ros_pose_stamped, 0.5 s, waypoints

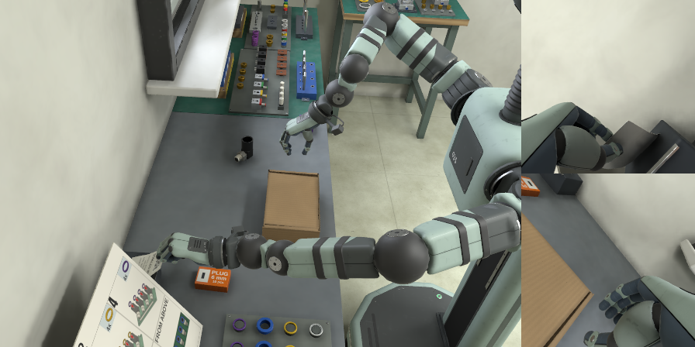R 502 -146 140, -3 2 -100, 100 -3 -3, 28, tips 12 19 105, 18 60 105, 3 59 106, -10 60 102. L 788 235 131, 71 -1 -71, -71 -1 -71, 0, tips 13 -38 103, 14 -47 104, 5 -38 53, -8 -35 48. Base. Camera 573 872 936, 2 -76 -66, -100 -5 3
right_pose: {position: {x: 0.5016, y: -0.1463, z: 0.1405}, orientation: {x: -0.718, y: -0.696, z: 0.006, w: 0.016}}
right_gripper: {position: 0.0282}
right_thumb: {thumb_x: 0.0124, thumb_y: 0.0188, thumb_z: 0.1047}
right_index: {index_x: 0.0176, index_y: 0.0597, index_z: 0.1054}
right_middle: {middle_x: 0.0032, middle_y: 0.0595, middle_z: 0.1057}
right_ring: {ring_x: -0.0105, ring_y: 0.0600, ring_z: 0.1022}
left_pose: {position: {x: 0.7877, y: 0.2354, z: 0.1311}, orientation: {x: -0.653, y: 0.654, z: -0.275, w: 0.265}}
left_gripper: {position: 0.0000}
left_thumb: {thumb_x: 0.0127, thumb_y: -0.0376, thumb_z: 0.1034}
left_index: {index_x: 0.0138, index_y: -0.0468, index_z: 0.1044}
left_middle: {middle_x: 0.0055, middle_y: -0.0378, middle_z: 0.0527}
left_ring: {ring_x: -0.0082, ring_y: -0.0352, ring_z: 0.0476}
base: {forward: 0.0000, left: 0.0000, turn_left: 0.000}

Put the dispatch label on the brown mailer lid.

right_pose: {position: {x: 0.5019, y: -0.1462, z: 0.1407}, orientation: {x: -0.718, y: -0.696, z: 0.006, w: 0.016}}
right_gripper: {position: 0.0279}
right_thumb: {thumb_x: 0.0121, thumb_y: 0.0188, thumb_z: 0.1042}
right_index: {index_x: 0.0176, index_y: 0.0598, index_z: 0.1047}
right_middle: {middle_x: 0.0033, middle_y: 0.0594, middle_z: 0.1058}
right_ring: {ring_x: -0.0105, ring_y: 0.0599, ring_z: 0.1023}
left_pose: {position: {x: 0.7472, y: 0.2265, z: 0.1994}, orientation: {x: -0.627, y: 0.678, z: -0.284, w: 0.259}}
left_thumb: {thumb_x: 0.0137, thumb_y: -0.0427, thumb_z: 0.1015}
left_index: {index_x: 0.0143, index_y: -0.0409, index_z: 0.1016}
left_middle: {middle_x: 0.0055, middle_y: -0.0380, middle_z: 0.0524}
left_ring: {ring_x: -0.0082, ring_y: -0.0351, ring_z: 0.0481}
base: {forward: 0.0000, left: -0.0002, turn_left: 0.000}
